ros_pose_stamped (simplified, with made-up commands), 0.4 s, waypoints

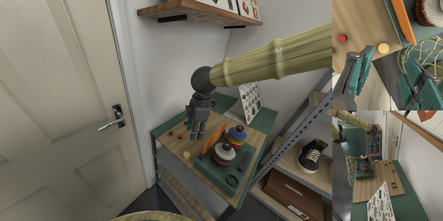R 491 133 211, 0 0 -100, -81 -59 0, 51. Camera 125 48 561, 70 45 -56, 54 -84 0
pose: {position: {x: 0.4908, y: 0.1331, z: 0.2112}, orientation: {x: 0.891, y: -0.454, z: 0.000, w: 0.001}}
gripper: {position: 0.0509}

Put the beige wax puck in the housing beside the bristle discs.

pose: {position: {x: 0.4869, y: 0.1513, z: 0.0730}, orientation: {x: 0.810, y: -0.587, z: -0.001, w: -0.001}}
